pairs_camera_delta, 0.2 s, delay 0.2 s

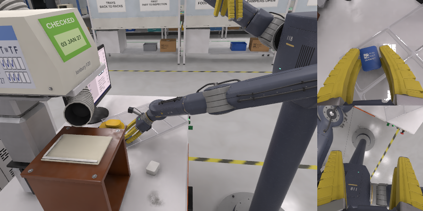R 261 -336 762, 4 86 50, -13 -49 86, 110. L -173 163 1048, -74 60 31, -5 -50 86, 43. Camera 691, -4 -86 -50

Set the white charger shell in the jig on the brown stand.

R: position x=+0 y=+0 z=+0 | L: position x=+0 y=+0 z=+0 rotation rx=+0.1 ry=+0.0 rz=-0.1 grip=+10
